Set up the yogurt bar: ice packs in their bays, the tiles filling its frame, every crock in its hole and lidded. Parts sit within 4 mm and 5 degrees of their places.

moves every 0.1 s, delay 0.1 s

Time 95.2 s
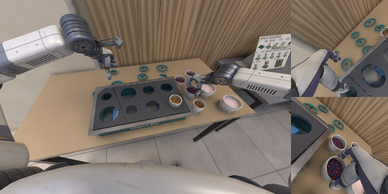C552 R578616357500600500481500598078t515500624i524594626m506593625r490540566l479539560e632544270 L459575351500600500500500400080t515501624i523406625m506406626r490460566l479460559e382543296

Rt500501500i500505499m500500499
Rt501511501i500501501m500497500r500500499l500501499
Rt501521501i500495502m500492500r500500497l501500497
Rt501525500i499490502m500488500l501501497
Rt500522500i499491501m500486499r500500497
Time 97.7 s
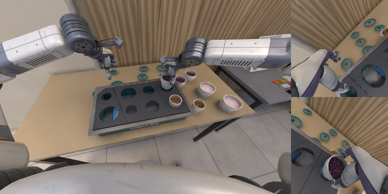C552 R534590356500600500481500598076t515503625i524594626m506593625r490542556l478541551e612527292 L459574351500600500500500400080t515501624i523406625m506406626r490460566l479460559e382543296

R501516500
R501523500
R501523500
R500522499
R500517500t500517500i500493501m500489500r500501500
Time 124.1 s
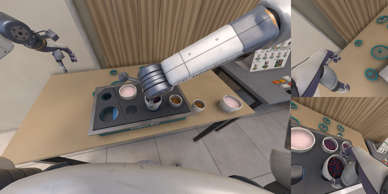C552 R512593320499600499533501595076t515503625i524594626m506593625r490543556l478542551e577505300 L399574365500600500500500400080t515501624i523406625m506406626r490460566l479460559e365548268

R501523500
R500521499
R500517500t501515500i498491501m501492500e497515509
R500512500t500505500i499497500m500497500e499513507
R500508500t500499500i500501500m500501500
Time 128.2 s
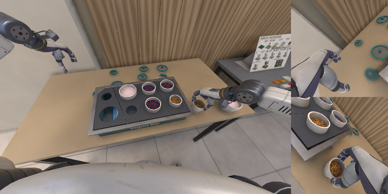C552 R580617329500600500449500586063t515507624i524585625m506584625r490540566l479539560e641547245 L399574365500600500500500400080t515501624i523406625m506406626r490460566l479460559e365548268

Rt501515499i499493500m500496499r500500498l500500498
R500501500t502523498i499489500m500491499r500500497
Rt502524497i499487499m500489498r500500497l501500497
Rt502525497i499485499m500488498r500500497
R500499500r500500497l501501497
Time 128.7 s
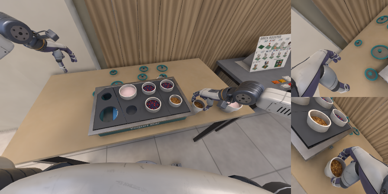C552 R580617329500600500449500586059t515509624i524584625m506584625r490540563l479539557e641547245 L399574365500600500500500400080t515501624i523406625m506406626r490460566l479460559e365548268

R499487500r500500497
R499472500r500500497l500500498
R495456501m500490498r500500497l500500498
R490447502
R481445504t502524497i499487499r499501498l500501498
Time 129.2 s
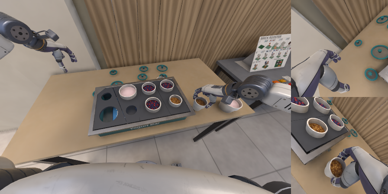C552 R578604329500600500449500586059t515509624i524584625m506583625r491540559l479540553e641545244 L399574365500600500500500400080t515501624i523406625m506406626r490460566l479460559e365548268

R472449505
R461459505
R453468506r500501499l500501499
R448479505e481470540
R444485503e476469542
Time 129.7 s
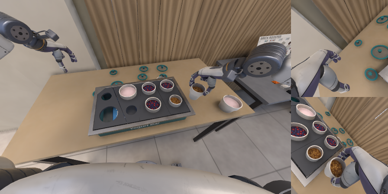C552 R561583332500600500449500586059t515509624i524584625m506583625r490541557l478541551e635533259 L399574365500600500500500400080t515501624i523406625m506406626r490460566l479460559e365548268

R442489500i498487499m500490499r500502499e472470542
R443490498e469473541
R442491495e465474540
R442492493e462475537
R444494490e459477534
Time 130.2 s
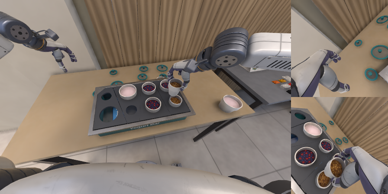C552 R531577331500600500449500586059t515509624i524584625m506583625r490543556l478542551e619519280 L399574365500600500500500400080t515501624i523406625m506406626r490460566l479460559e365548268

R443494488e455477532
R443496485e452479530
R444499483t502523497m500491498e450482527
R446505481e448486524
R448510480e447490522
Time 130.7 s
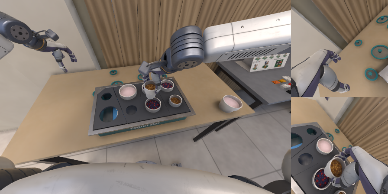C552 R502576324500600500449500586059t515509624i524584625m506583625r490543556l478542551e594509295 L399574365500600500500500400080t515501624i523406625m506406626r490460566l479460559e365548268

R455519481
R463526483
R476529488
R488525494
R497515498
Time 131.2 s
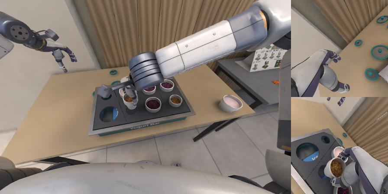C552 R483587316500600500449500586059t515509624i524584625m506583625r490543556l478542551e574511304 L400574365500600500500500400080t515501624i523406625m506406626r490460566l479460559e365548268

hold
R501500500
hold
R500502500
R501509500
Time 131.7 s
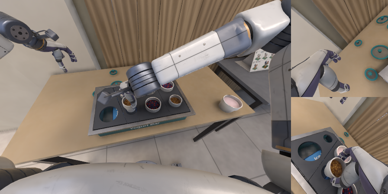C552 R483590316500600500449500586059t515509624i524584625m506583625r490543556l478542551e574512305 L399574365500600500500500400080t515501624i523406625m506406626r490460566l479460559e365548268

R501517499e495506504
R501522499
R500524500
R500522500
R500517500t501517499i499491500m500493499
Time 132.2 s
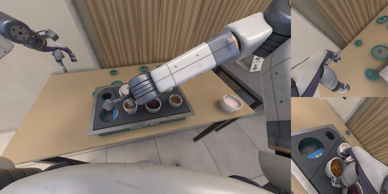C552 R483599315500600500449500586059t515509624i524584625m506583625r490543556l478542551e571518308 L399574365500600500500500400080t515501624i523406625m506406626r490460566l479460559e365548268

R500512500t500506500i500497500m500498500
R500508500t500499500i500501500m500501500
R500503500t500497500i500503500m500503500
Rt500496500i500505500m500505500
R500501500t500495500i500506500m500506500r500498504l500498504
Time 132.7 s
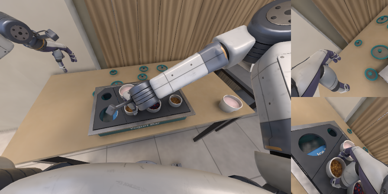C552 R483604316499600500449500586064t515507624i524586625m506585625r490543556l478542551e571520310 L399574365500600500500500400080t515501624i523406625m506406626r490460566l479460559e365548268

Rt500497500i500503500m500504500r500499504l500499503
Rt500499500r500498507l500499506
Rl501499504
R500498500t500498500i500502500m500503500r500500503l501499504 L502501500500501500500t500498500
R500488500r500500502 L514503502500504500500t500493501i500503501m500503500r500500499
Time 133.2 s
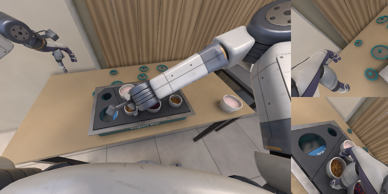C552 R483604315500600500449500586073t515503624i524591625m506590625r490540563l478540557e571521310 L399574365500600500500500400080t515501624i523406625m506406626r490460566l479460559e365548268

R501478500t500495500i500506500m500506500r500500502e505483492 L529506505500508500500t500499500i500501500m501500500r500499500e505497512
R504478501t500487499i500511500m500513500l500500501e508483491 L545509507500512500500m500501500r500500501e508497519
R510484503m500512500e514488492 L554511508500515500500r500500501e511498525
R525489509i500506499r500500501e529494490 L558513509500516500500
R540491515e545495484 L559513510500516500500r500500499
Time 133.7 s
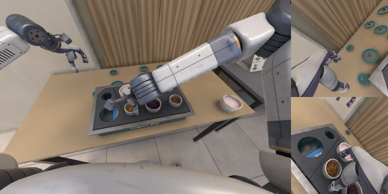C552 R486596316500600500448500586096t515489623i524603625m506605626r490541565l479539559e578514305 L419578368500600500481500402077t515499624i523407625m506407626r490460567l479460559e370548278

R551493517 L558513509500516500500
R555494516 L558512508500516500500
R556494515 L557511509500516499500
R556495515e554506465 L557512509500516499500
R557495515e551507461 L557513509500517500500e528502532
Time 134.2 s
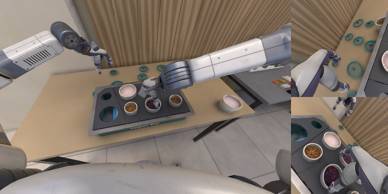C552 R512592324499600500449500586096t515488623i524605625m506606626r490541566l479539560e607516291 L448585372500600499454499411077t515499624i523407625m506407626r490460566l479460559e381550295

R557495514e546510460 L557513509500516500500e531502531
R558496513e544513458 L558512509500516500500e534504531
R558496511e539516457 L558513508500516500500e536507530
R558496510e535518456 L557513509501516500500e538507528
R557496509e531522457 L557512509501516499500e541507526
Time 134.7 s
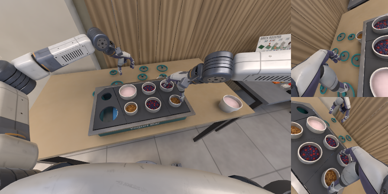C552 R542590331499600500449500586096t515488623i524605625m506606626r490541566l479539560e628524269 L478591376499600499431499428077t515499624i523407625m506407626r490460566l479460559e399552310

R558495508e528530459 L557513509500516499500
R559495507 L557513509500516500500
R560496506 L557513509500516500500
R559496505 L557514508500516500500
R557496503 L556515508500515499500
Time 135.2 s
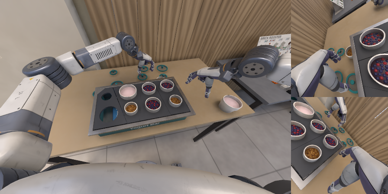C552 R572588334499600500449500586096t515488623i524605625m506606626r490541566l479539560e639538249 L507598381499600499413499451077t515499624i523407625m506407626r490460566l479460559e425557321

R558495502 L554515508501515499500
R559495501 L542514507501512500500
R559496501 L529512505501508500500
R558496499 L514515503
R557496498 L504516501e506506500
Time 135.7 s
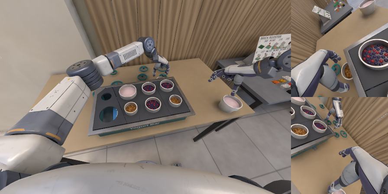C552 R602586335499600500449499586096t515488623i524605625m506606626r490541566l479539560e642546237 L529605384499600499405499470077t515499624i523407625m506407626r490460566l479460559e447562323

R558495497 L499511500e499504500
R555495497 L499504500e499500501
R546496497
R532498497 L500500500500501500500
R517499498
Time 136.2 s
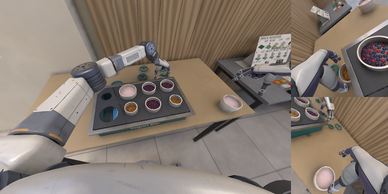C552 R627583333499600500449499586096t515488623i524605625m506606626r490541566l479539560e642548234 L529609384500600500405500470077t515499624i523407625m506407626r490460566l479460559e447562323

hold
hold
hold
hold
L500509499
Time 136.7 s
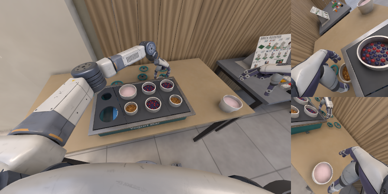C552 R632583333500600500449500586096t515488623i524605625m506606626r490541566l479539560e642548233 L530609384500600500404500471077t515499624i523407625m506407626r490460566l479460559e447562323

L500518497
L500521498
L500517499
L500509500
hold
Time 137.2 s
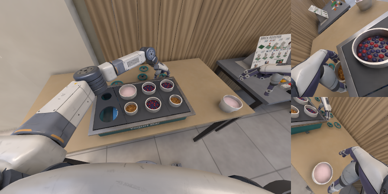C552 R632583333500600500449500586096t515488623i524605625m506606626r490541566l479539560e642548233 L530617383500600499404500471077t515499624i523407625m506407626r490460566l479460559e447566323

L500500500
Lt500489500i500512500m500511500
Lt500494501i500502501m500503500
Lt500497500i500502500m500503500
Lt500499500i500500499m500501500
Lt501490499i500507499m500507499r500500498l500500499
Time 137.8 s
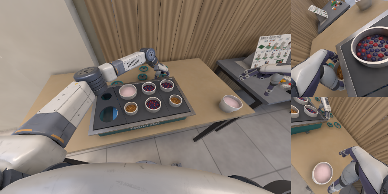C552 R632583333500600500449500586096t515488623i524605625m506606626r490541566l479539560e642548233 L530617383500600500404500471066t515493625i523412626m506413626r490460566l479460559e447567322

Lt501481498i500510499m500511498r500500497l500500497
Lt501478498i499512500m500511498r500500497
Lr500500497l501500498
Lt501476497i499515499m500512498r500500497l501499498
Lr500500497l500499498
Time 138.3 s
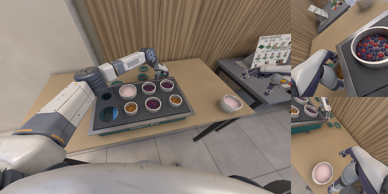C552 R632583333500600500449500586096t515488623i524605625m506606626r490541566l479539560e642548233 L530617383500600500404500471059t515490625i524415625m506417625r490460562l479460556e447567323

Li499514499r500500497l500500498
Lr500499497l500500498
hold
L500499502t502476496r500499498l500499498
L499498506
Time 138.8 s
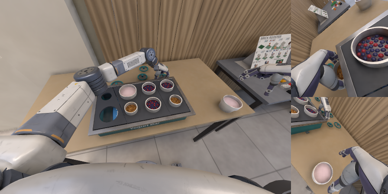C552 R632583333500600500449500586096t515488623i524605625m506606626r490541566l479539560e642548233 L530617383500600500404500471059t514490625i524415625m506418625r490459558l479459553e448567323

L498498511
L497498515r499499499l500499499
L497498515501499500500t502478497i499513499m500510498
L497495512t502479497i499512499r499498499
R500500500 L498488508t502481498i499511499m500509499
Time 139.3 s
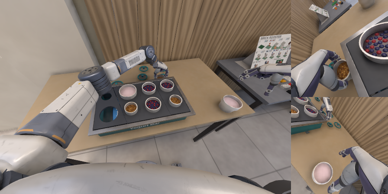C552 R632583333500600500449500586096t515488623i524605625m506606626r490541566l479539560e642548233 L529616389500600500404500471059t515490624i524415625m506418625r490458556l478458551e452566322

L499476503
L499463500t502482499m500508499
L498452499i498510500e495474504
L495446496t501482498e489471503
L487447492t501478497i499512499m500509498e480473503
